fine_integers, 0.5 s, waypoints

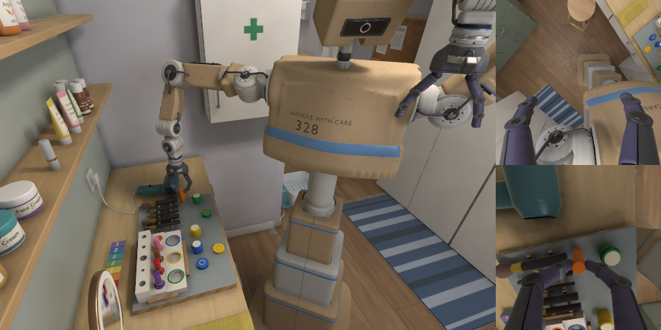R 78 -590 876, 0 0 -100, -41 91 0, 15, tips 0 -16 145, 0 16 146. L 169 226 1387, 0 0 -100, 0 -100 0, 126, tips 0 75 146, 0 -74 147. Base. Camera 844 52 1620, -78 -32 -54, -38 93 -1
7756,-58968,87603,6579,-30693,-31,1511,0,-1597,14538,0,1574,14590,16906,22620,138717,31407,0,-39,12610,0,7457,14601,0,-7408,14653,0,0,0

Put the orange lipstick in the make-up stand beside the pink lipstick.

10881,-58219,91392,6579,-30696,-46,30,0,-671,14218,0,143,14051,16837,22643,138721,31419,2,-40,12610,0,7457,14601,0,-7408,14653,5,4,2
